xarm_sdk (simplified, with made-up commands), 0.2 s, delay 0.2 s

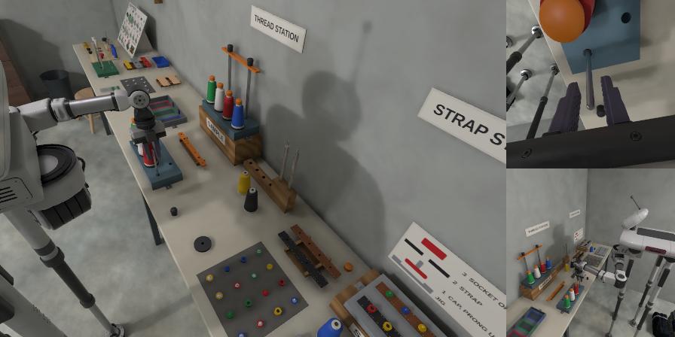R 519 285 139, 1 -17 -99, 100 0 1, 26. Base. Camera 345 -571 830, 45 60 -67, 84 -54 8
arm.set_servo_cartesian([519.2, 284.7, 139.3, 179.6, 9.9, 89.8])
arm.set_gripper_position(199)
base.move(0.0, 0.0, 0.0)

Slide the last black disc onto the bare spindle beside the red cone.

arm.set_servo_cartesian([518.9, 284.4, 172.9, 179.6, 9.9, 89.8])
base.move(-0.1, 0.0, 0.0)
